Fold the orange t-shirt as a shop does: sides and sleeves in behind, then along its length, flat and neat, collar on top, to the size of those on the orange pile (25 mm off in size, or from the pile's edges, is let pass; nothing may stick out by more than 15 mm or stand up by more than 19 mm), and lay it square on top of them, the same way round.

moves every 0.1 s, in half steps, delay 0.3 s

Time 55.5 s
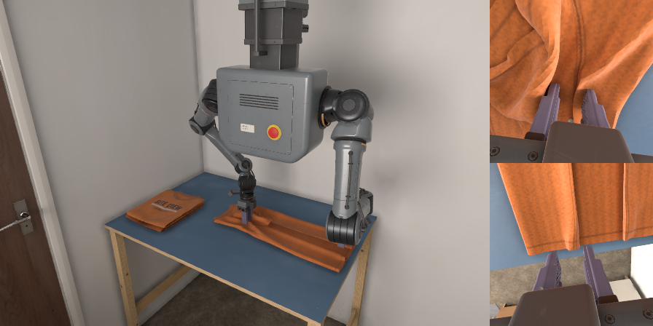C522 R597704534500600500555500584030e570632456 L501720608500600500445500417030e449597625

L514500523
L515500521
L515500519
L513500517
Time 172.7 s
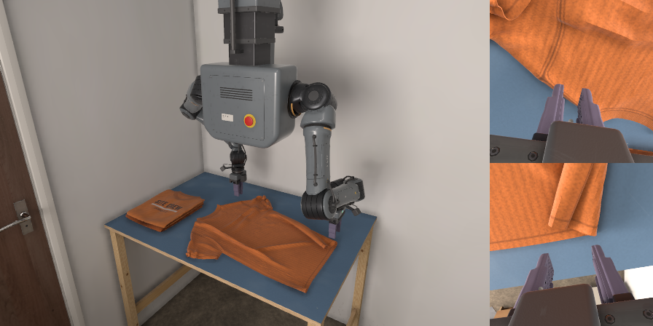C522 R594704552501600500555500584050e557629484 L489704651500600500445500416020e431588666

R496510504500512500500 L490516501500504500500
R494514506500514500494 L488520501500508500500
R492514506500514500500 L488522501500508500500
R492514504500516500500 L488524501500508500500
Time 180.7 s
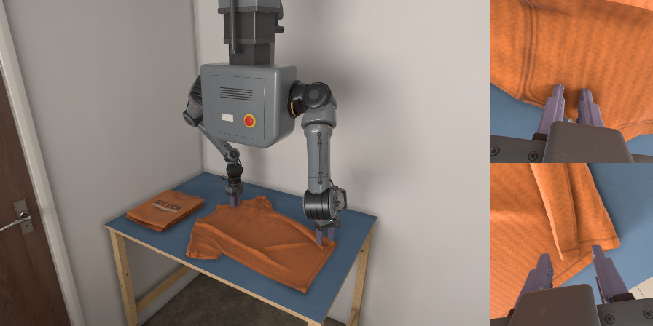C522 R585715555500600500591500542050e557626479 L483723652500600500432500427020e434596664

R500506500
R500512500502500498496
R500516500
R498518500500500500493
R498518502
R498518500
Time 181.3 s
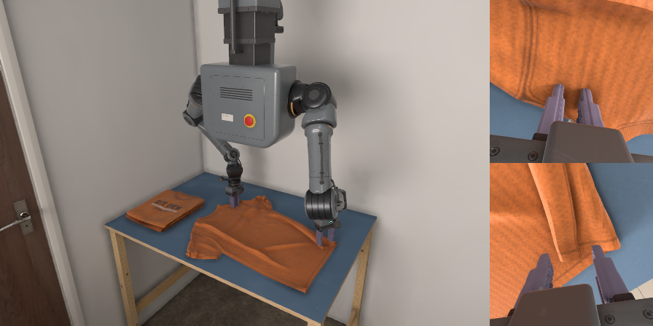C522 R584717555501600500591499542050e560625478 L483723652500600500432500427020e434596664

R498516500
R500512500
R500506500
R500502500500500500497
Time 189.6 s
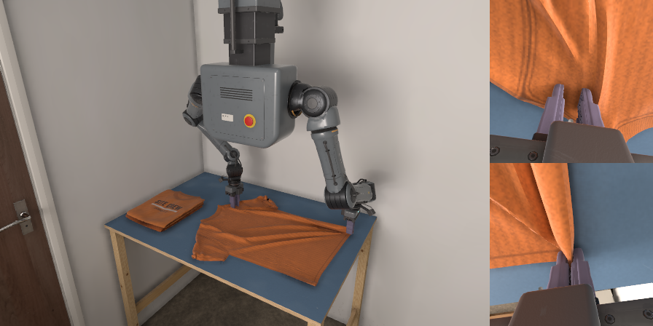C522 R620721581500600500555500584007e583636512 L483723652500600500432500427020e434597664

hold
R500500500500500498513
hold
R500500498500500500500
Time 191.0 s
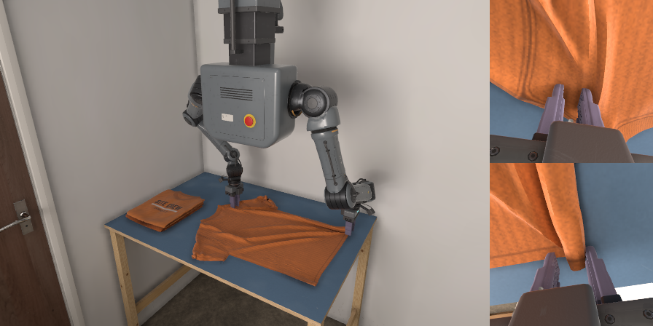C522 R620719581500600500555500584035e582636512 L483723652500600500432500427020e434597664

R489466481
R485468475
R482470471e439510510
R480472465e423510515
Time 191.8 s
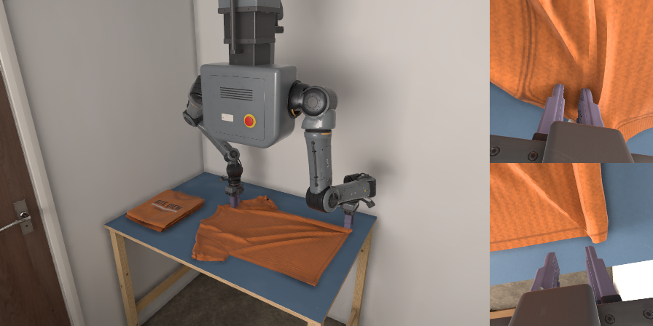C522 R615706572500600500555500584035e560639515 L483723652500600500432500427020e434597664

R464486440e423484481
R462488438500500500503e430480472
R460490435
R458492431
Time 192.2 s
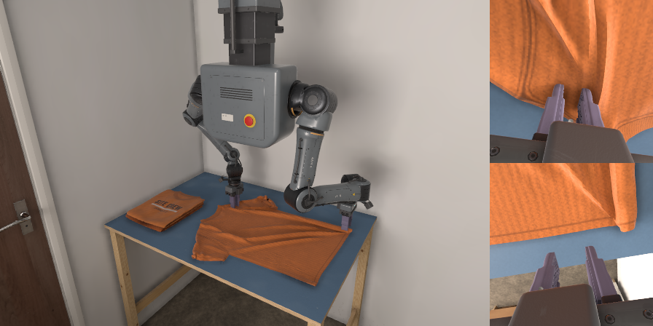C522 R607702560500600500555500584041e541637514 L483723652500600500432500427020e434597664

R456496429
R456500427500500500504
R456502427e481444387
R456504429e483434389
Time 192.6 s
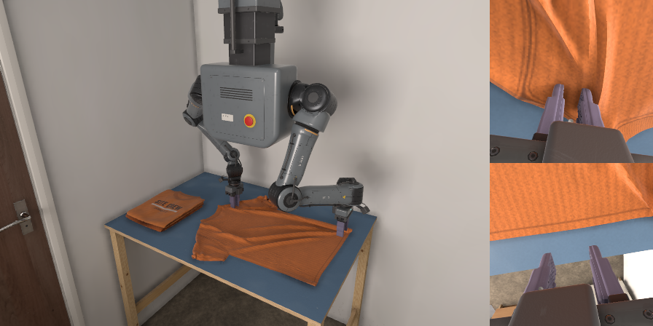C522 R598700545500600500555500584044e530631503 L483723652500600500432500427020e434597664

R460506439500500500500e486436405
R469506450e488442429
R476504463e491456453
R484502473500500500503e492470471
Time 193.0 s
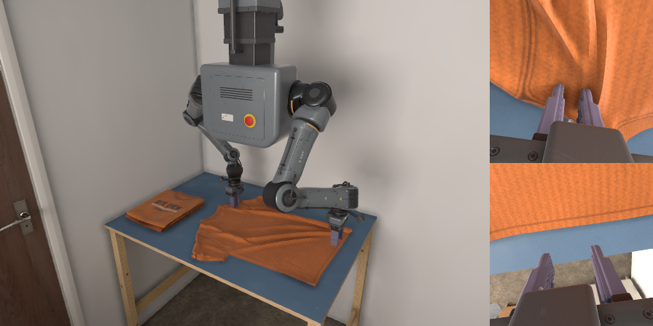C522 R588700530500600500555500584048e526617479 L483723652500600500432500427020e434597664

R491502485
hold
hold
hold
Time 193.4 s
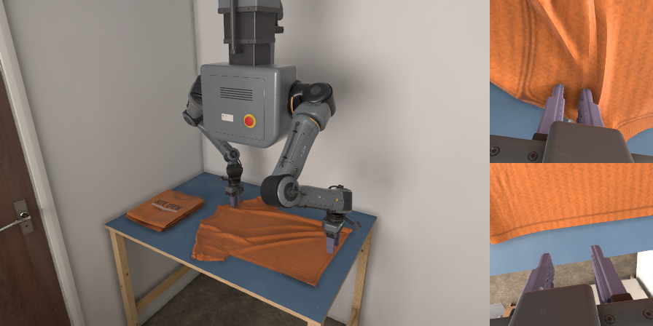C522 R583701522500600500554500584048e524610472 L483723652500600500432500427020e434596664

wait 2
B499500500
L502506502 B498500500
L504508504 B496500500
L506508508 B495500500
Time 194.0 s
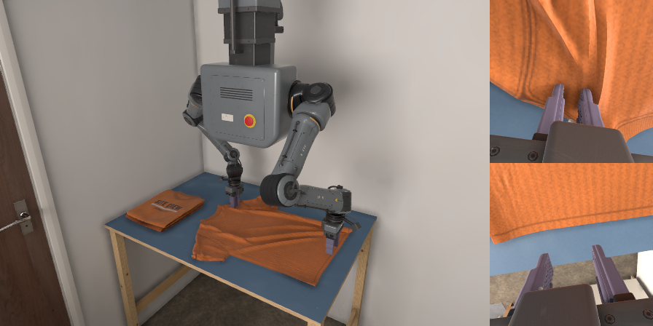C522 R583701522500600500554500584051e524610472 L483723652500600500432500427020e434597663

L507506510 B493500500
L509506513 B492500500
L511508517 B490500500
L513508519 B489500500
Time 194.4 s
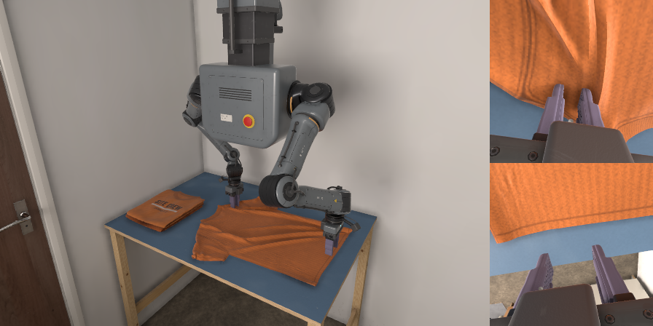C522 R582701520500600500555500584051e523610470 L483723652500600500432500427020e434597662

L513506521 B487500500
L515506523 B486500500
L515508523 B486500500
L517508523 B485500500
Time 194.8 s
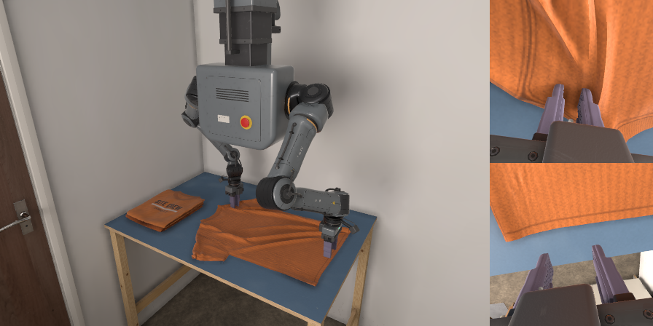C522 R579701516500600500555500584051e520610466 L483723652500600500432500427020e434597658

L517506525 B485500500
R500500498 L517506525 B484500500
L517508525 B484500500
L517508525 B484500500
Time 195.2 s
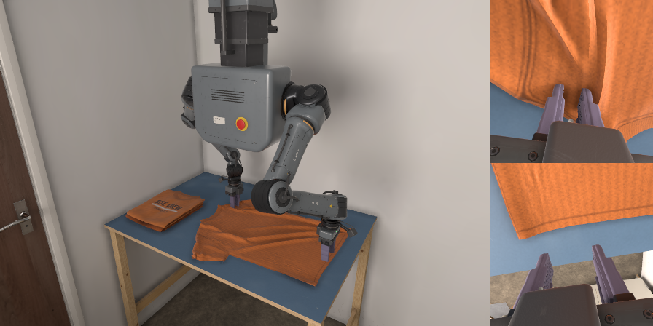C522 R575701511500600500555500584051e516610460 L483723652500600500432500427020e433597654

L517506525 B485500500
L515506523 B485500500
L515508521 B486500500
L513508521 B486500500
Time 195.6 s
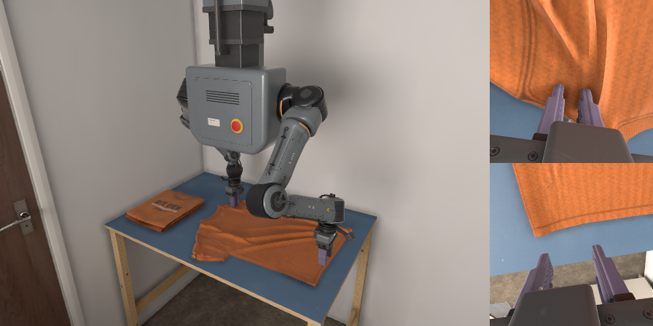C522 R572701505500600500555500584051e512610454 L483723652500600500432500427020e433598648

L513506519 B487500500
L511506515e522498503 B489500500
L509508513 B491500500
L507508510 B492500500
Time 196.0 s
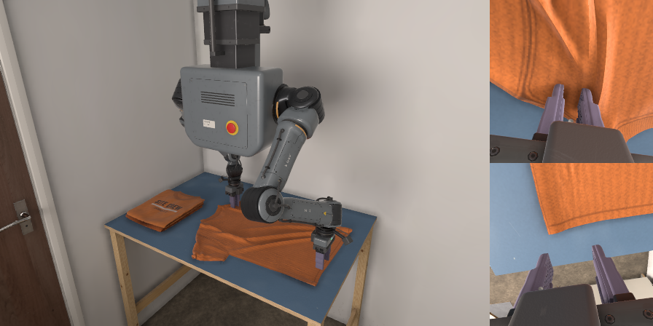C522 R568701500500600500555500584051e509610449 L483723652500600500432500427020e434598643

L506506508 B493500500
L504506504 B495500500
L502508502 B497500500
hold
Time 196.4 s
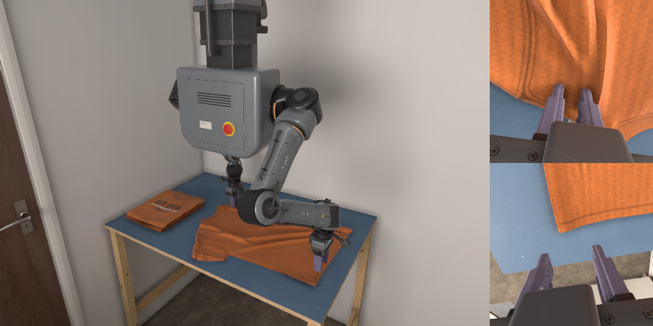C522 R566701496500600500555500584051e507610446 L483723652500600500432500427020e435597641

L498506498
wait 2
R498506502500500500497
R494512504500500500495
R490522505
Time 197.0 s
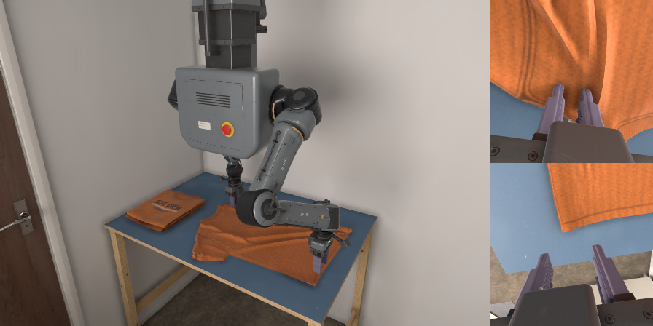C522 R566701496500600500555500584051e507610446 L483723652500600500432500427020e435598640

R488528505500500500495
R490530505
R490532505
R490532505
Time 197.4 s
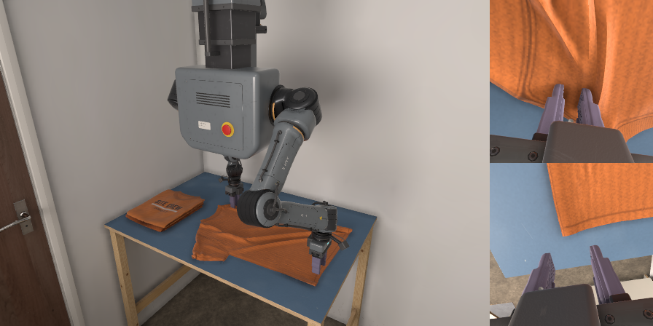C522 R564705497500600500555500584042e509609443 L483723652500600500432500427020e435598640

R492532506
R494532504e510508503
R496532504
R496534504
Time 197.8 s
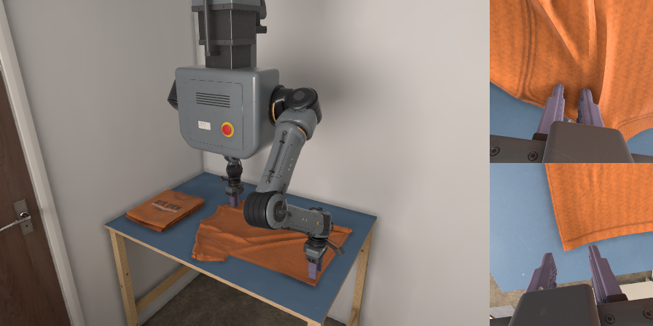C522 R562712498500600500555500584042e513610441 L483723652500600500432500427020e435598640

R498532500
R498526500
R500518498
R500508498
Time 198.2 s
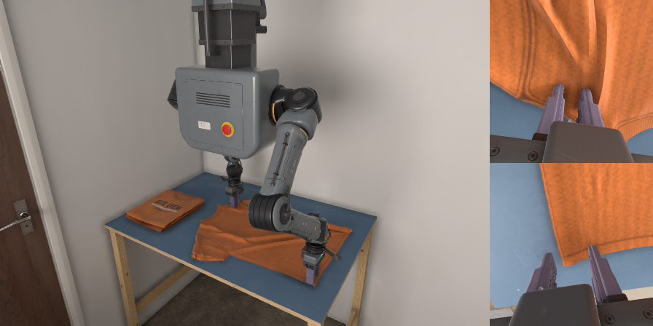C522 R561720499500600500555500584042e516612442 L483723652500600500432500427020e435598640

hold
R500500500500500500491
hold
hold
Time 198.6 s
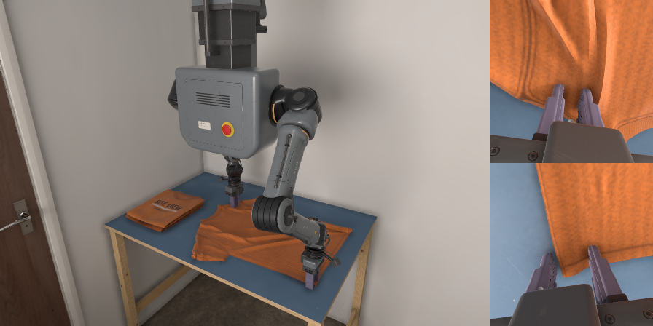C522 R561723499500600500554500584042e517613443 L483723652500600500432500427020e435598640

hold
hold
hold
R500500498500500500492
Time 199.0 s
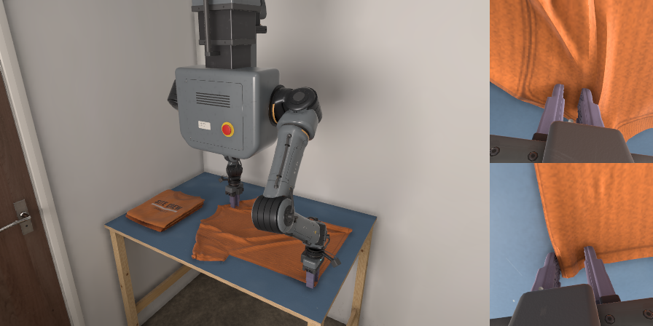C522 R561723499500600500554500584033e517613443 L483723652500600500432500427020e435598640

R500500500
R502500500500500500493
R502500502
R502500502500500500493
R502500502
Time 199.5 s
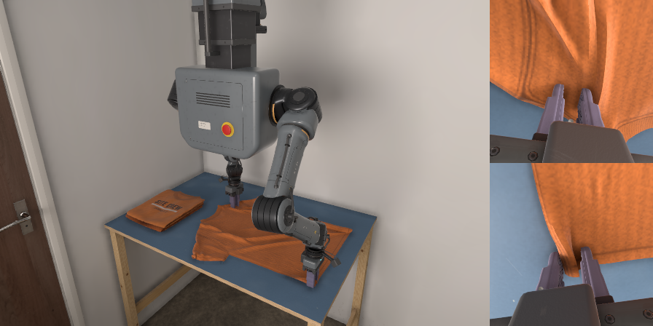C522 R561723499500600500554500584018e517613443 L483723652500600500432500427020e435598640

R504500502500500500496
R504502504
R502502502500500500495
R502500502
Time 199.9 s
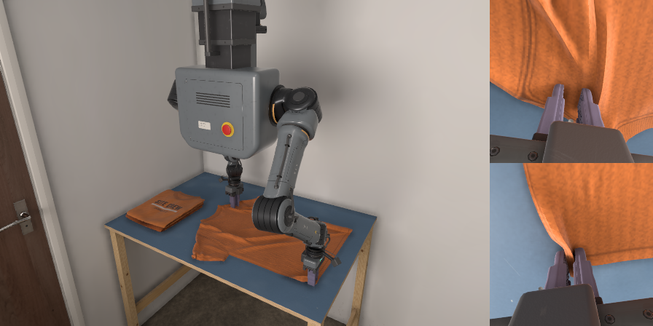C522 R561723500500600500554500584005e517614443 L483723652500600500432500427020e435598640

R502502502
R502500502
R502500502
hold
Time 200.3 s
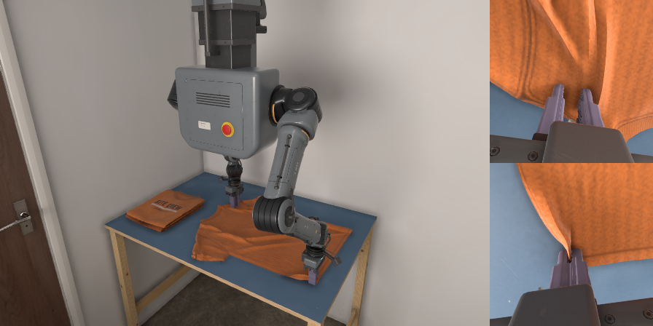C522 R562723501500600500554500584003e517614444 L483723652500600500432500427020e435598640

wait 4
R500500498
R502500496
R502498492
R505498488
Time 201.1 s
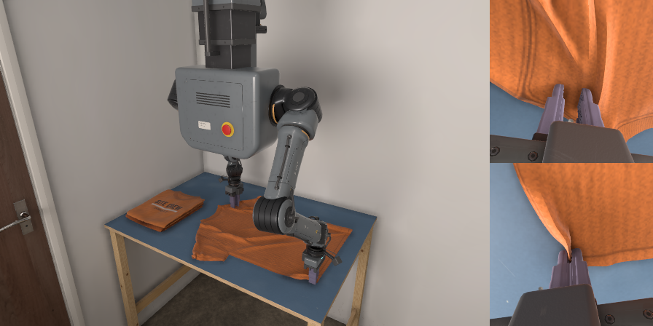C522 R562723501500600500554500584003e518614444 L483723652500600500432500427020e435598640

R507498488498502500500
R507498488
R505498488
R505498486
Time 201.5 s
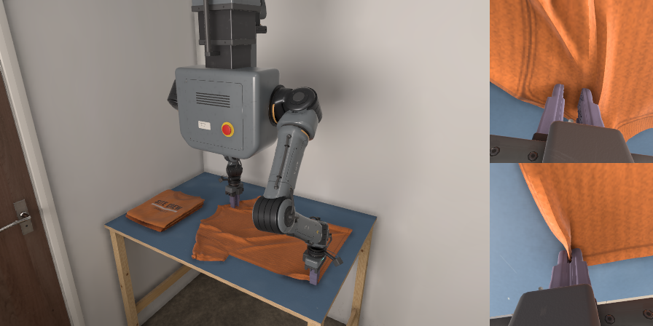C522 R563722499500600500555500584003e517614443 L483723652500600500432500427020e435598640

R507498486
R507498486
R505500484e492500504
R505500484e492500504
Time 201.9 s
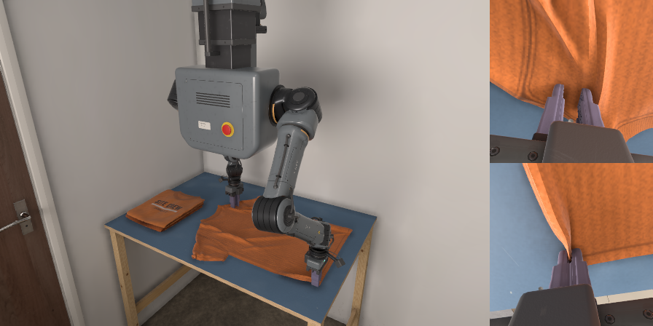C522 R564722497500600500555500583003e517613443 L483723652500600500432500427020e435598640

R505500484e498498498
R507500484e502496496
R505500486
R503500490
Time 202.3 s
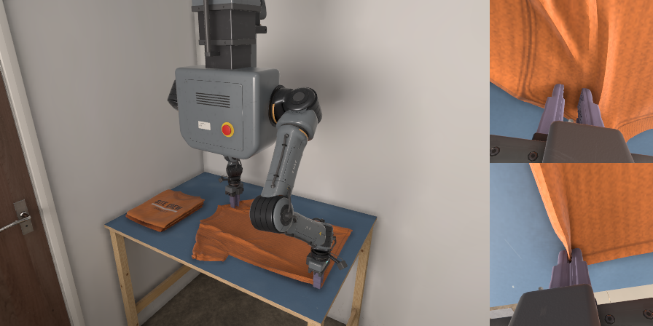C522 R565722494500600500555500583003e516613443 L483723652500600500432500427020e435598640

hold
hold
hold
hold
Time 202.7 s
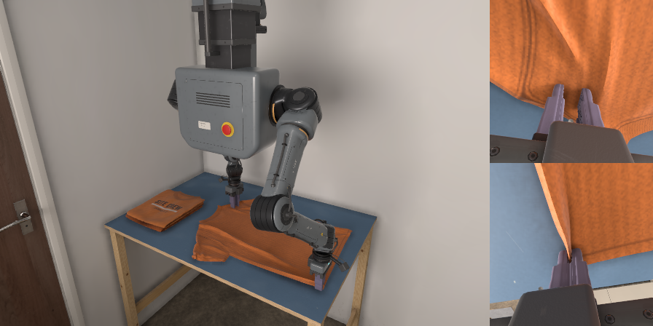C522 R566722492500600500555500583003e516612442 L483723652500600500432500427020e435598640

hold
R502500496
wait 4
L500500498
L500498498
L498496498
L496490498
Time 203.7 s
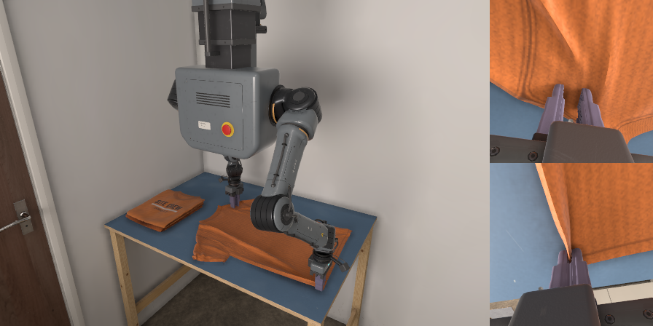C522 R566722492500600500555500583003e516612442 L483723652500600500432500427020e435597640

L498482496
L498476492
L497472488
L493470482500498500500
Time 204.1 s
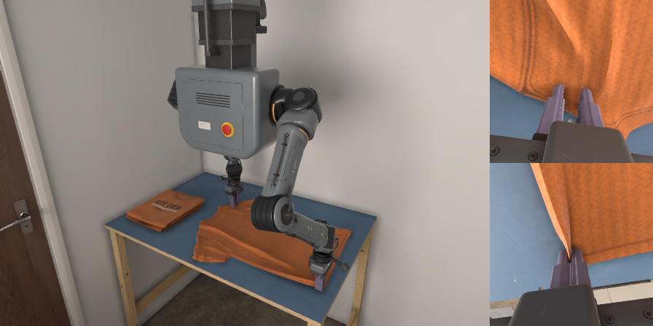C522 R566722492500600500555500583003e516612442 L483720651500600500432500427020e433596641

L493468476500494500500
L492468467500484500500
L488470461500474500500
L485472453500470500500
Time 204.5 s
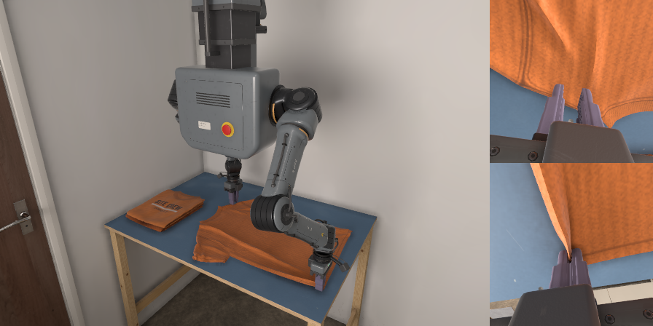C522 R566722492500600500555500583003e516612442 L482714647500600500433500425020e428593642

L483474447500468500505
L483478443498468500500
L482480439498468500510e472496494
L480480435500468500500e474498492
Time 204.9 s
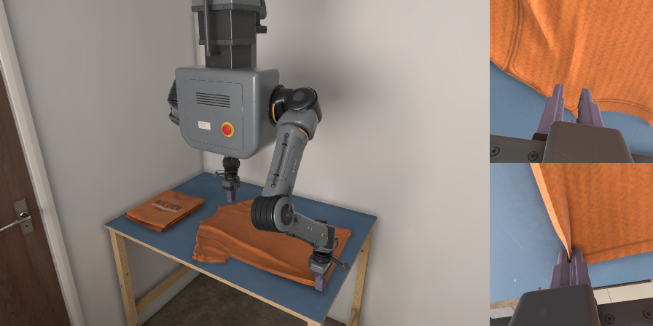C522 R566722492500600500555500583003e516612442 L479707637500600501451500413020e420591641

L478482431500470500506e475502490
L476486424500470500500
L475488422500468500505
L475490420498468500500
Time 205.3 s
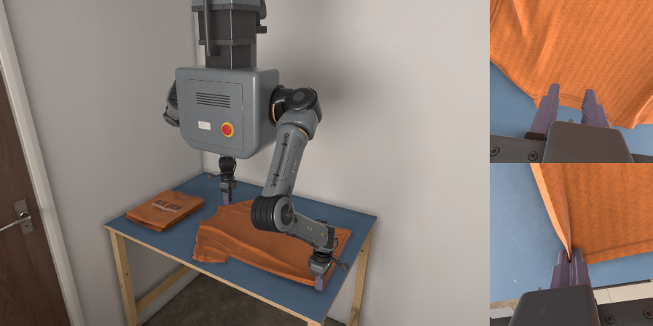C522 R566722492500600500555500583003e516612442 L474702623500600500474500403036e414591639

L475492418498470500505
L473492414500470500500
L471494412500468500506e489520481
L471498410500468500500e491522481
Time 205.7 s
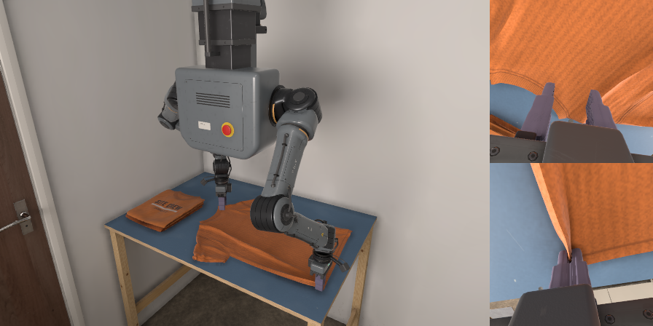C522 R566722492500600500555500583003e516612442 L469700605500600500498500400046e409594636

L473500410500468500505
L471500408500470500500
L471502410500470500500
L469504410498468500500e488526469
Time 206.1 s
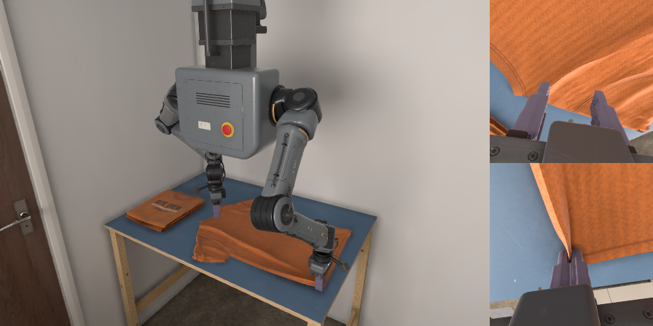C522 R566722492500600500555500583003e516612442 L462699585500600500523500403057e406599631

L471506410498468500500e493524476
L473506412500470500500e507524482
L473508416500472500503e530526494
L474508426500474498500e550528503
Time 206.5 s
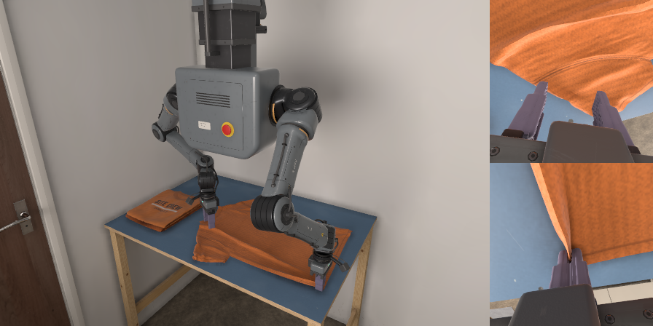C522 R566722492500600500555500583003e516612442 L456700565500600500546500411057e404606624

L480508439500478498500e562530504
R500498500500500502500 L483508451500480500500e560530498
L488508459500484500500e551528493
L490506469500488500500e535522490
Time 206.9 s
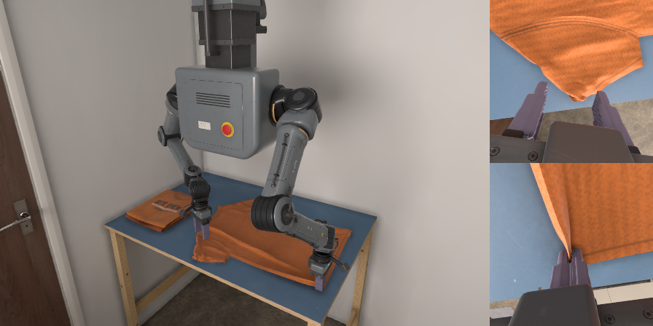C522 R566722492500600499555500583003e516612442 L450702548500600500562500422057e413612623

L489504477500490500500e523516491
L495502488e512508495
hold
hold
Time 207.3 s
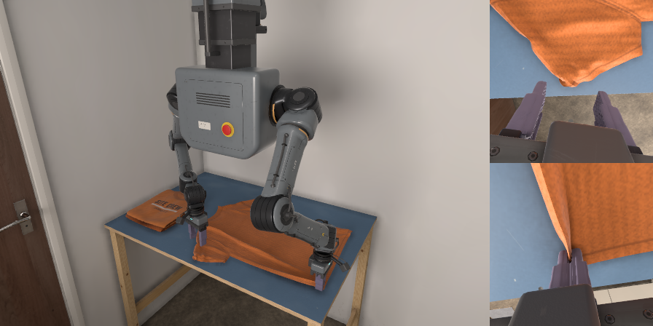C522 R566722492499600499555501583003e516613443 L447703541500600500570500429060e422617622

hold
L500502498500504500500
L500502498500510500497
L498504498500516500500
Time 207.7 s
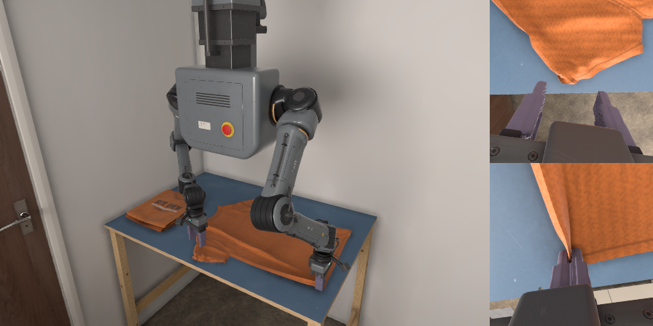C522 R566722492499600500555501583003e516613443 L447703540500600500570500429060e423618621

L498506498500522500500
L500506498500528500500
L498508498500532500493
L498510498500534500500
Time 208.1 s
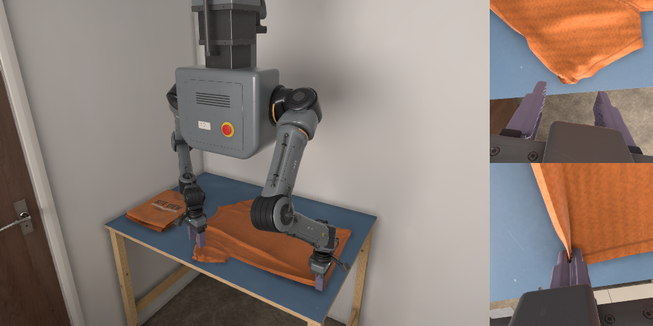C522 R566722492499600499555501583003e516613443 L447704540500600500561500421058e425618622

L500510496500536500496
L498510496500538500500
L498512498500538502497
L498514498500538502500
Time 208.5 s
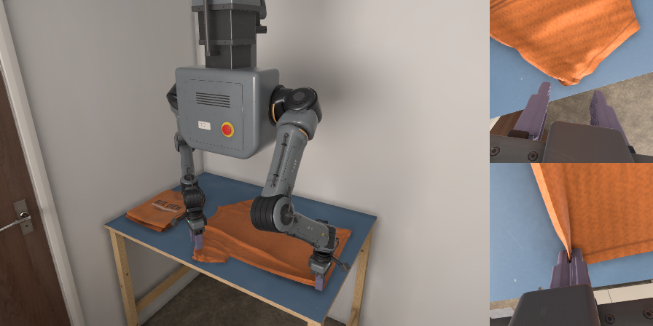C522 R566722492499600499555501583003e516613443 L447706539500600500539500408047e429619622

L496514496498538500496
L500514498500538500500
L500514498500538500500
L498514496500538500500
